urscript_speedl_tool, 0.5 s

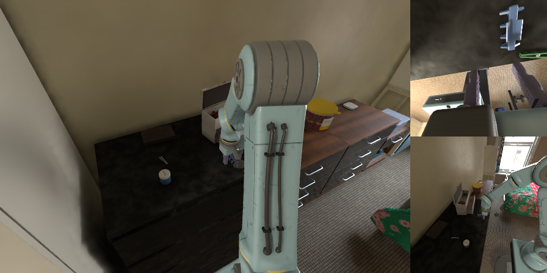R 80 537 523, -3 100 5, 89 0 46, 50. Camera 618, 0 63 78, 100 0 0

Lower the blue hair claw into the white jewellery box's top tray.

speedl(in_tool([0.051, 0.078, 0.010, 0.00, 0.00, 0.07]), a=5)
rq_move(78)
